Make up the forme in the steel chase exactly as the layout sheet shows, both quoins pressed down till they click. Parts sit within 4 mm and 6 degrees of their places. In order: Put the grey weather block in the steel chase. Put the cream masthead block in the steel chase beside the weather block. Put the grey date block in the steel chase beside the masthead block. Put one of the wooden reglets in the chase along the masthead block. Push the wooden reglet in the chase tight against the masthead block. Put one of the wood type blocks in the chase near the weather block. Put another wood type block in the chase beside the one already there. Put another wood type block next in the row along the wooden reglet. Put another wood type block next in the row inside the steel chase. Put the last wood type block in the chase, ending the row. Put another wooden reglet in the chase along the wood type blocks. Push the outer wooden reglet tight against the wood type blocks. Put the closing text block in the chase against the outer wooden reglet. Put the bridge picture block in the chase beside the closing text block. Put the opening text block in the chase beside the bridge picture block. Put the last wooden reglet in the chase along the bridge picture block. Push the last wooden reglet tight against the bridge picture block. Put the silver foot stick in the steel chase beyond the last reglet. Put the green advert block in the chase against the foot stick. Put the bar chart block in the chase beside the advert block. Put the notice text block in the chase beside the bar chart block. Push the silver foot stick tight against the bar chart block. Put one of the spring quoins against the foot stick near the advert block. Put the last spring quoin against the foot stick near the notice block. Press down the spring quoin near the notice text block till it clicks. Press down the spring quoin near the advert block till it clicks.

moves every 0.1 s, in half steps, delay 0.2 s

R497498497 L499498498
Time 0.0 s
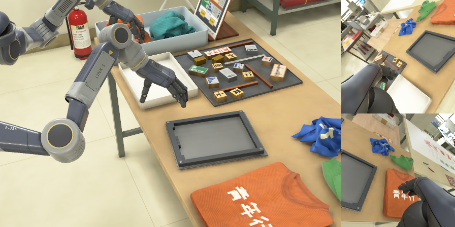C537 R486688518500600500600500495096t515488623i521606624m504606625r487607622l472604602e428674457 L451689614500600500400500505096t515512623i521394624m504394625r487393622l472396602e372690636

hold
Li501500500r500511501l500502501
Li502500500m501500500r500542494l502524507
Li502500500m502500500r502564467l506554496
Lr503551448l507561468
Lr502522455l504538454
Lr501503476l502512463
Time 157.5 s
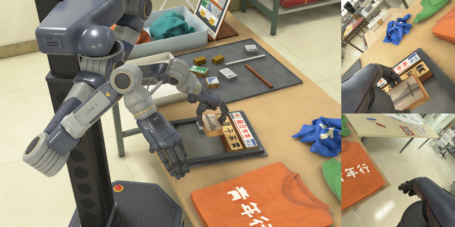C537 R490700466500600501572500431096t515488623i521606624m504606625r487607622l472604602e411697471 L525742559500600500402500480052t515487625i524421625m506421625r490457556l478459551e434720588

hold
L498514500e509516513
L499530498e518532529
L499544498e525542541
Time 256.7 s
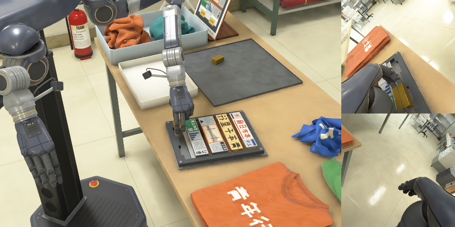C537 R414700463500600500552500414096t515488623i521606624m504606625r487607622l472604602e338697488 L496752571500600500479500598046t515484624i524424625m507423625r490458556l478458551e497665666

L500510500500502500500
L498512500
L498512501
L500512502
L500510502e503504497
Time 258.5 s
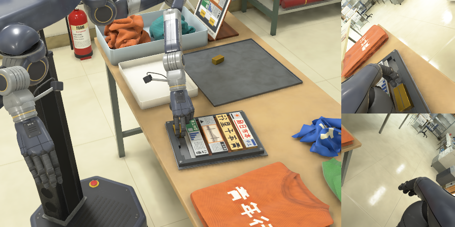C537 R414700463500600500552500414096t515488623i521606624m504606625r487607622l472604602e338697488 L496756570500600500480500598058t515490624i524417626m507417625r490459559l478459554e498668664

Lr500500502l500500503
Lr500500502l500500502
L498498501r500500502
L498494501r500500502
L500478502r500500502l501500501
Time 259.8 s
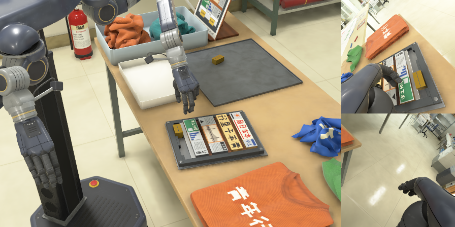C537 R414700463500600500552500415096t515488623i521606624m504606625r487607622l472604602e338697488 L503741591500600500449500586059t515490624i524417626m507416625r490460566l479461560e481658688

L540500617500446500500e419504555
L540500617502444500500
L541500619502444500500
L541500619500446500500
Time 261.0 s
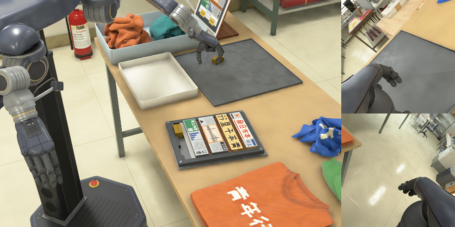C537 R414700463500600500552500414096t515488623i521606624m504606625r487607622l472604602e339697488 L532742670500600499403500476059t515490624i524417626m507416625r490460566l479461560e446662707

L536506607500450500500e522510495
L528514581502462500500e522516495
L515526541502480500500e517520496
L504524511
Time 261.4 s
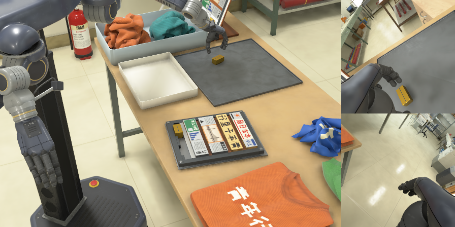C537 R414700463500600500552500414096t515488623i521606624m504606625r487607622l472604602e339697488 L541743694500600499420499440059t515490624i524417626m507416625r490460566l479461560e450665706

L500510502502500499500
hold
hold
hold
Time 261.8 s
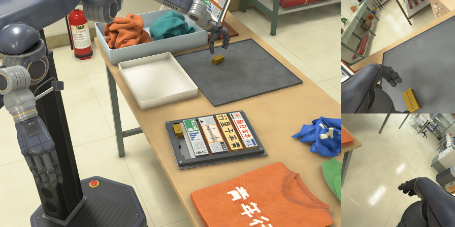C537 R414700463500600500552500414096t515488623i521606624m504606625r487607622l472604602e339697488 L542747697500600500423500436059t515490624i524417626m507416625r490460566l479461560e452668706

L496512499t500502500i500498500m499498500
L496526499
L498538500t500502500
L498542500500502500500m500499500
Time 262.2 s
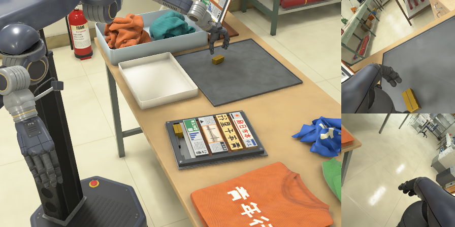C537 R414700463500600500552500414096t515488623i521606624m504606625r487607622l472604602e339697488 L542749697500600500423500436060t515491624i524416626m506416625r490460566l479461560e452670706

L498534500e505518497
L498522500e502510499
L498510500e502506499
L498502500e500500500
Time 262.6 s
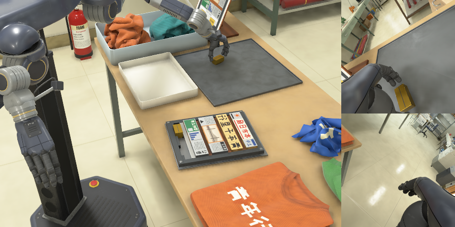C537 R414700463500600500552500414096t515488623i521606624m504606625r487607622l472604602e339697488 L542757697500600500423500437063t515492624i524415626m506414625r490460566l479461560e453674705

hold
hold
L498498501t500496500i500504500m500504500
Lt500495500i500505500m500505500
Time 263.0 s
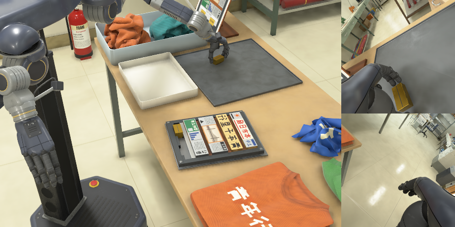C537 R414700463500600500552500414096t515488623i521606624m504606625r487607622l472604602e339697488 L542758697500600500423500437063t515492624i524415626m506414625r490460566l479461560e453675705

Lt500495500m500505500
Lt500496500i500505500m500505500
Lt500496500i500505500m500505500
Lt500496500i500505500m500505500
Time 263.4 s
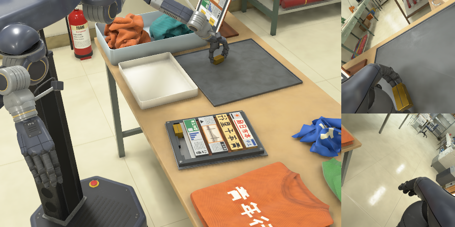C537 R414700463500600500552500414096t515488623i521606624m504606625r487607622l472604602e339697488 L542758697500600500423500437053t515487624i524419626m506419625r490460566l479461560e453675705

Lt500496500i500506500m500505500
Lt500497500i499501500m500501500
Lt500493499i499503499m500502499r500500498l500500498
Lt501488498i499504499m500504498r500500497
Ll501500497
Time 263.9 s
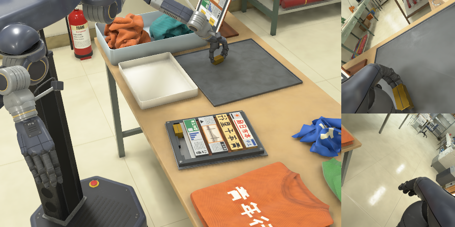C537 R414700463500600500552500414096t515488623i521606624m504606625r487607622l472604602e339697488 L542758697500600500423500437047t515486625i524423626m506423626r490460566l479461560e453675705

Lt501488499i500507500m500506499r500500497
Li500507499r500500497l501499497
hold
Lr500500497l500500498
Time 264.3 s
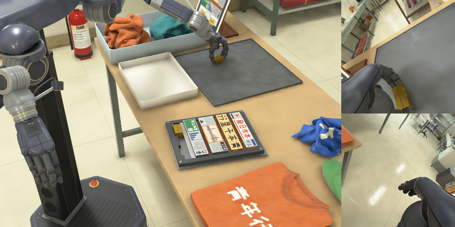C537 R414700463500600500552500414096t515488623i521606624m504606625r487607622l472604602e339697488 L542758697500600500423500437046t515484624i524424626m506423625r490460562l479460556e453675705

L498496500i499506499r500499497l500500498
L498482500
L499462498r500499498l500499498
L494434482500506500500
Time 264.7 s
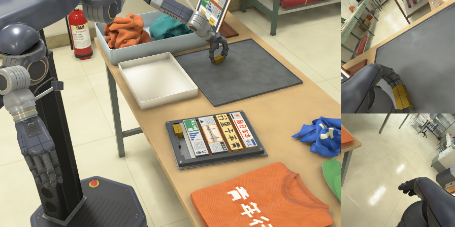C537 R414700463500600500552500414096t515488623i521606624m504606625r487607622l472604602e339697488 L542757697500600500423500437046t515485625i524424625m506424625r490459558l479460554e453674705

L487416460500516500500e482444506
L477438425500530500500r500499499l500499498e485452505
L469472396500540500500e487474503
L467490381500546500500e498492500
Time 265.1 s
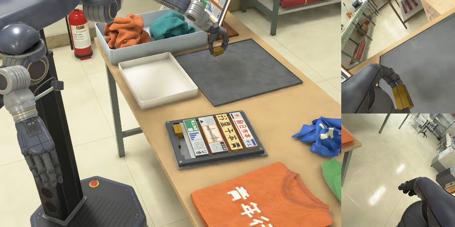C537 R414700463500600500552500414096t515488623i521606624m504606625r487607622l472604602e339697488 L539743688500600500415500447046t515485625i524424625m506424625r490459557l478459552e450664706

L467496381500548500500r499499499e504496499
L467498381498546500500e513496497
L465502379498546500500e524498493
L467500379500548500500
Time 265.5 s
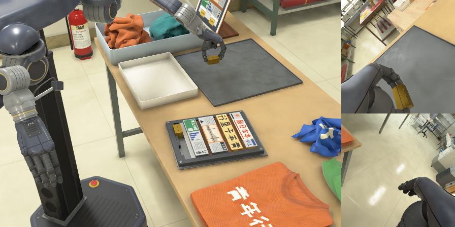C537 R414700463500600500552500414096t515488623i521606624m504606625r487607622l472604602e339697488 L532742661500600500402500480046t515485625i524424625m506424625r490458556l478458551e451663706

L467498381500548502500
L467498381498546501500e548502481
L467498381498546500500e556504474
L467498381500546500500e563508468
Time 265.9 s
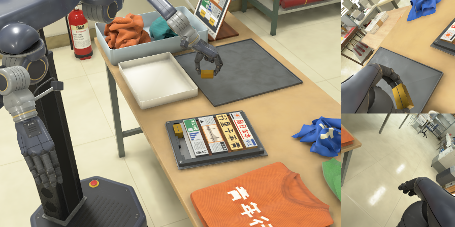C537 R414700463500600500552500414096t515488623i521606624m504606625r487607622l472604602e339697488 L525742634500600500401500516046t515485625i524424625m506424625r489458556l478458551e460664702

L467498381500546500500e569502461
L466498383498546500500e572500447
L466498383498546500500e571502443
L467498381500546500500e573504435
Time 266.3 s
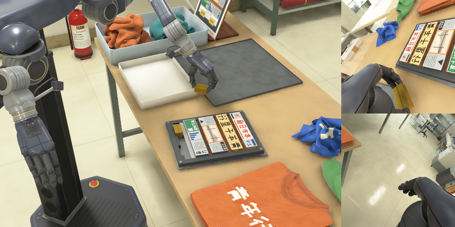C537 R414700463500600500552500414096t515488623i521606624m504606625r487607622l472604602e339697488 L517742607500600500413500550046t515485625i524424625m506424625r489458556l478458551e475664693

L467500381500546500500e572502423
L466498383498546500500e566496415
L466496383498546500500e560494405
L466498383498546500500e553492398
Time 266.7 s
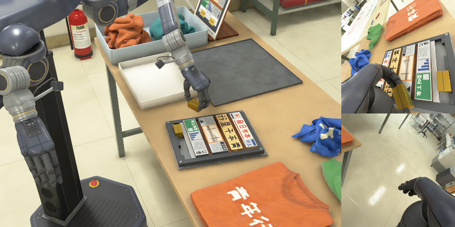C537 R414700463500600500552500414096t515488623i521606624m504606625r487607622l472604602e339697488 L510742581500600500437500577046t515485625i524424625m506424625r489458556l478458551e491664676

L466500383498546500500
L469500388500544500500
L472504401500540500500e525502405
L480514436498526500500e513510435
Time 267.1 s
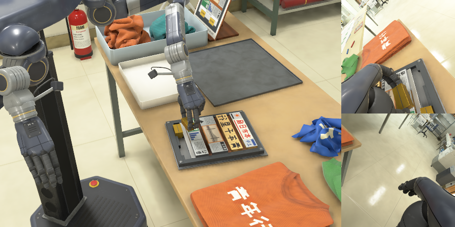C537 R414700463500600500552500414096t515488623i521606624m504606625r487607622l472604602e338697488 L503742554500600501468499595046t515485625i524424625m506424625r489458556l478458551e502663652

L492524473498512500500
L499518498
L499504504
hold
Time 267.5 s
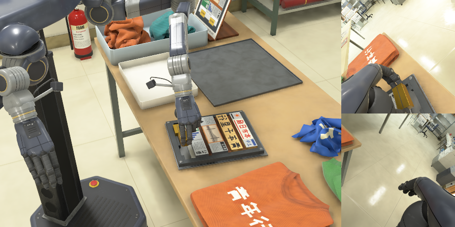C537 R414700463500600500552500415096t515488623i521606624m504606625r487607622l472604602e338697488 L500746545500600501480499598046t515485625i524424625m506424625r489458556l478458551e503666643

hold
L498512501
L498526501
L498528501
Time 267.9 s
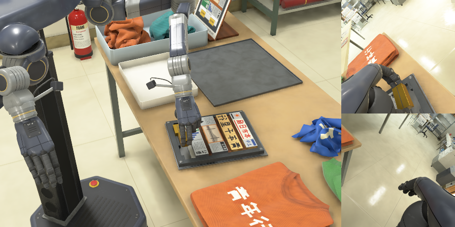C537 R414700463500600500552500414096t515488623i521606624m504606625r487607622l472604602e338697488 L500747545500600500480500598046t515485625i524424625m506424625r489458556l478458551e503667643

L498524501
L497514503
hold
L500498502498500500500
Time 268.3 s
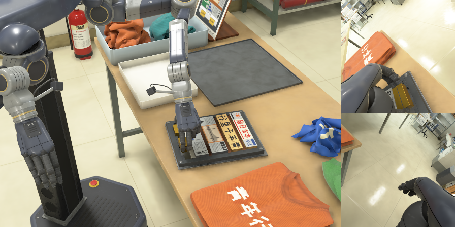C537 R414700463500600500552500414096t515488623i521606624m504606625r487607622l472604602e338697488 L500753545500600500480500598046t515485625i524424625m506424625r489458556l478458551e503671642

hold
hold
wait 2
L499498504
hold
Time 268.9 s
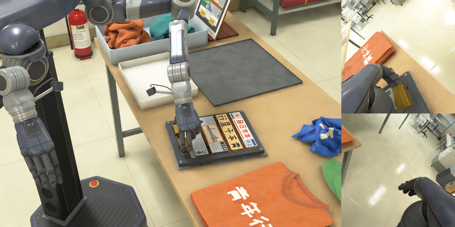C537 R414700463500600500552500414096t515488623i521606624m504606625r487607622l472604602e338697488 L500753545500600500480500598046t515485625i524424625m506424625r489458556l478458551e503671643

hold
L500498502
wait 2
L500504500
L502510500
L500512500
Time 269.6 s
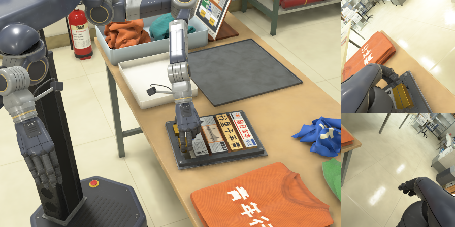C537 R414700463500600500552500414096t515488623i521606624m504606625r487607622l472604602e338697488 L500753545500600500480500598046t515485625i524424625m506424625r489458556l478458551e503671643

L500512502
L498512501e500502490
L500510502e501498496
L500504502500500500500e500502498
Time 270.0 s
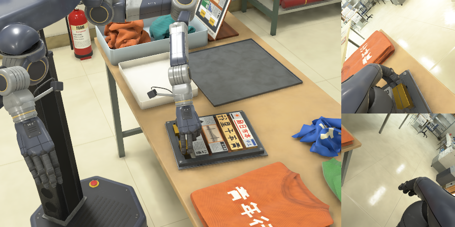C537 R414700463500600500552500414096t515488623i521606624m504606625r487607622l472604602e338697488 L501756545500600500480500598046t515485625i524424625m506424625r489458556l478458551e503673642

hold
hold
hold
Lt500490499i500504500m500504499
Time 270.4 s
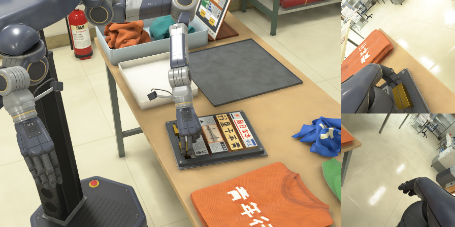C537 R414700463500600500552500414096t515488623i521606624m504606625r487607622l472604602e338697488 L501757545500600500480500598046t515485625i524424625m506424625r489458556l478458551e503673642

Lt500497500i500501500m500501500
Lt500501500i500499500m500499500
Lt500502500i500498500m500498500
Lt500503500i500497500m500497500
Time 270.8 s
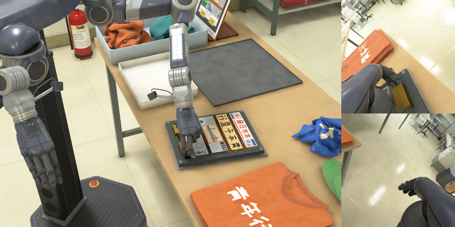C537 R414700463500600500552500414096t515488623i521606624m504606625r487607622l472604602e338697488 L501757545500600500480500598048t515486625i524423626m506423626r489458556l478458551e503673642

Lt500504500i500496500m500496500
Lt500504500i500495500m500495500r500500503l500502504
Lt500502500r500501504l500501503
Lr500502507l501502506
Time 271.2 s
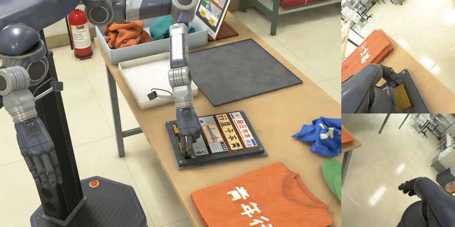C537 R414700463500600500552500414096t515488623i521606624m504606625r487607622l472604602e338697488 L501757545500600500480500598056t515490625i524419626m506419625r490458557l478459551e503673642

Lr500501504l501501503
Lr500499504l500500502
Lr500500502l500500502
Lr500500502
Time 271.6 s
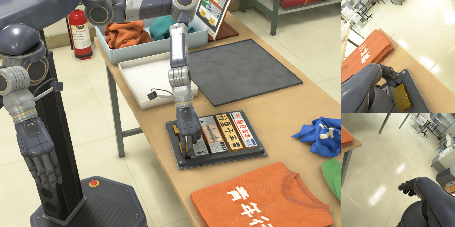C537 R414700463500600500552500414096t515488623i521606624m504606625r487607622l472604602e338697488 L501757545500600500480500598059t515490625i524417626m506417625r490459563l478461556e503673642

L500496502
L500492502r500500501l501500502
L497482503r500501501
L497474503
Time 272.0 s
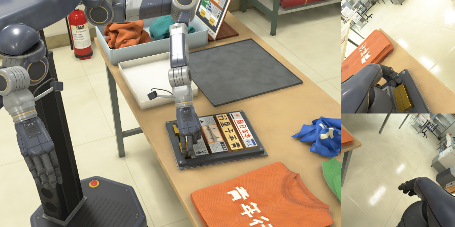C537 R414700463500600500552500414096t515488623i521606624m504606625r487607622l472604602e338697488 L501756545500600500480500598059t515490625i524417626m506417625r490459565l478461558e503672642

L500472502
L500474502
L498484501
hold
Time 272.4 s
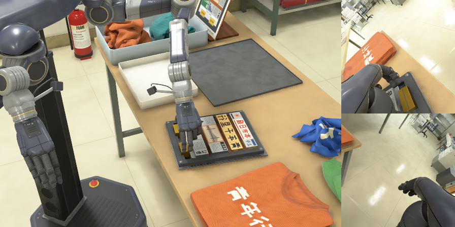C537 R414700463500600500552500414096t515488623i521606624m504606625r487607622l472604602e338697488 L501750545500600500480500598059t515490625i524417626m506417625r490460566l479461560e503669643

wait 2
Lt505497500i500496500m500499500
Lt531481498i501481497m500488501r500501505l500500501
Lt551457486i502463489m500466499r499491535l499500516
Lt549437468i502454480m499447488r495449554l493479540
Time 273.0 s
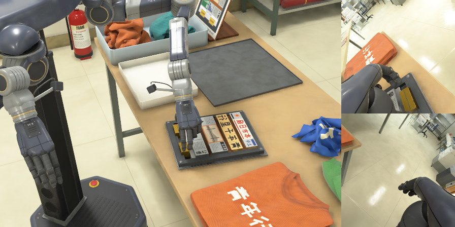C537 R414700463500600500552500414096t515488623i521606624m504606625r487607622l472604602e338697488 L501750545500600500480500598059t518489625i524415626m506416625r490460566l479461560e503669643

Lt519429455i501463479m498447478r493405532l483437537
Lt490443461m498465478r494411501l481422511
Lt482468478i500491491m499485488r497444478l487442490
Lt490490494i499500500m500497498l496477488
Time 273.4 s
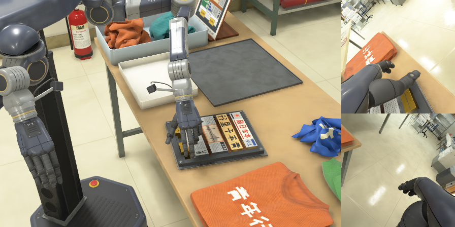C537 R414700463500600500552500414096t515488623i521606624m504606625r487607622l472604602e338697488 L501750545500600500480500598042t574417588i526365605m505357611r484391620l468422605e503669643

Lt497507506i494521517m499518513r500502502l500497497
Lt494522513i490554528m499572519r502548520l502520511
Lt483535512i493580521m501600486r506591500l511560506
Lt471544502i497569507m502582457r507588462l516574478
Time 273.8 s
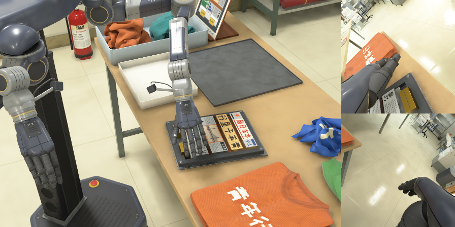C537 R414700463500600500552500414096t515488623i521606624m504606625r487607622l472604602e338697488 L501750545500600500480500598021t558401579i523371612m504360614r483363605l460384592e503669643

Lt472537494m503537457r505552451l513554461
Lt480525493r502514468l508519463
Lt491509496i500505498m500502493l503502483
Lt496503498i500503499m500500495r500500494l501500494
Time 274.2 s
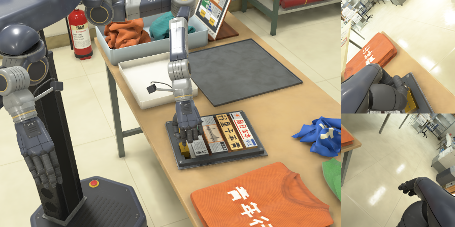C537 R414700463500600500552500414096t515488623i521606624m504606625r487607622l472604602e338697488 L501750545500600500480500598000t530448584i517449626m506456581r490460575l476461570e503669643

L499500504496500499500t497502499m500500496
L501500506488500499500t498502499i500501500r500499496
L500502508478500497500i500501500
L500506510471500493500
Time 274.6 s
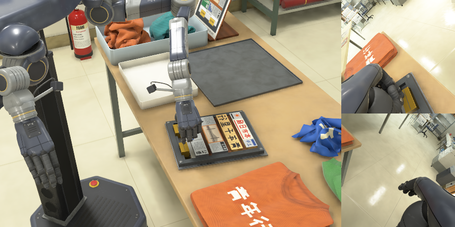C537 R414700463500600500552500414096t515488623i521606624m504606625r487607622l472604602e338697488 L501750545501600497480503598000t522455581i517451625m506456575r490460567l477461560e503670645

L498510510471500493500
L498516508478500497500
L499520504488500497500
L500518502
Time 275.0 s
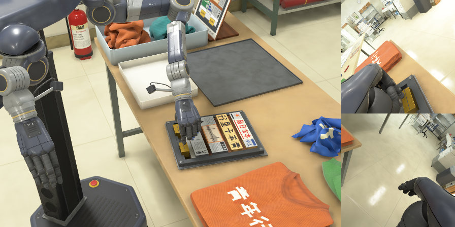C537 R414700463500600500552500414096t515488623i521606624m504606625r487607622l472604602e338697488 L501752546504597478481523595000t521456580i517452625m506457575r490460566l478461560e499684657

L498516500
L500514502
L499520504
L499526504
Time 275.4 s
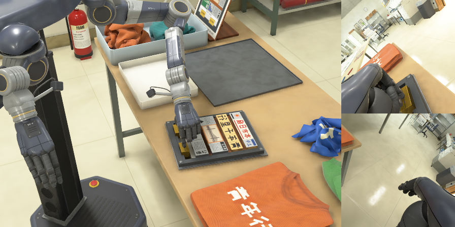C537 R414700463500600500552500414096t515488623i521606624m504606625r487607622l472604602e338697488 L501754545505596474481527594000t521456580i517453624m506457575r490460566l478461560e497688658

L499526504
L499526504i500498501
L499522504
L499512504i500497501e506490493
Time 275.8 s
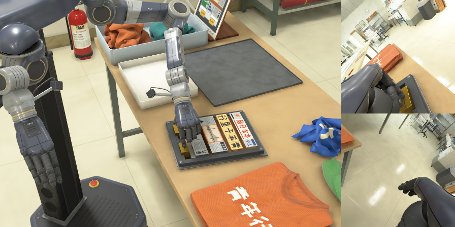C537 R413700463500600500552500415096t515488623i521606624m504606625r487607622l472604602e339697488 L501755545506596473481528594000t521456580i517454624m506457575r490460566l478461560e497689658

L499500504e508482494
L500486502i499498501e507478498
L496474518e500476516
L487472544500500500500i500501500
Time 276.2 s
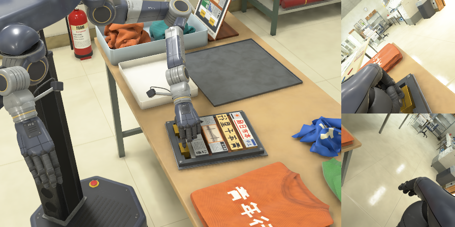C537 R414700463500600500552500414096t515488623i521606624m504606625r487607622l472604602e339697488 L501754546505597475481526595000t521456580i517451625m506457575r490460566l478461560e498685657

L484484566
L484494576
L483500580
L483502578
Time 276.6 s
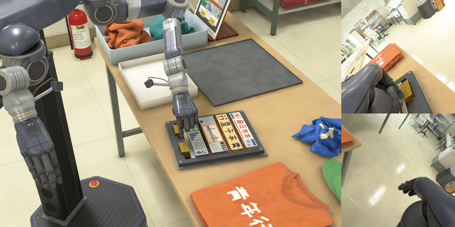C537 R413700463500600500552500414096t515488623i521606624m504606625r487607622l472604602e338697488 L498750558505597474481526595000t521456580i517452625m506457575r490460566l478461560e494681670

L487508561
L493520531
L495524511
L499520504
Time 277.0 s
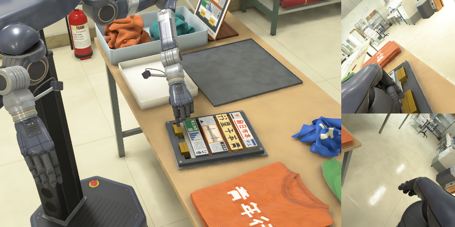C537 R414700463500600500552500414096t515488623i521606624m504606625r487607622l472604602e338697488 L496752571505597474481526595000t521456580i517452625m506457575r490460566l478461560e488677680

L500514502
L498516501i500501500
L498520501
L499524504i500499500
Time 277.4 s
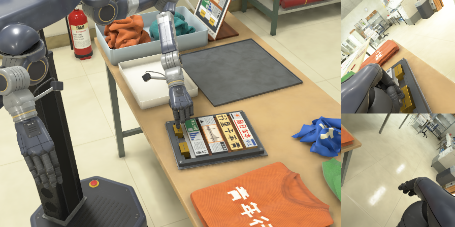C537 R414700463500600500552500414096t515488623i521606624m504606625r487607622l472604602e339697488 L496755571505596474481527594000t521456580i517453624m506457575r490460566l478461560e487679680

L499526504
L499526504
L499520504i500499500
L499512504
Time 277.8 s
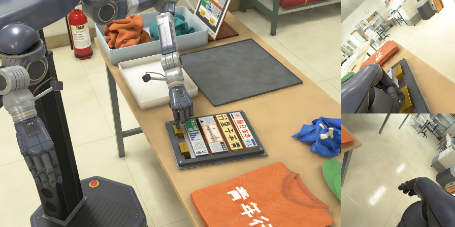C537 R413700463500600500552500415096t515488623i521606624m504606625r487607622l472604602e339697488 L496755571505596473481528594000t521456580i518454624m506457575r490460566l478461560e487680680

L499500504
L498488501
L498468501i500499501
L498448501i500499500
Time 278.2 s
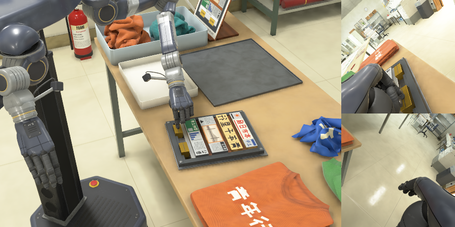C537 R414700463500600500552500414096t515488623i521606624m504606625r487607622l472604602e339697488 L496754571505597475481526595000t521456580i518455624m506457575r490460566l478461560e488678679

L500446502i500498501
L498458501i499498501
L498474500i500499500
Li499500500
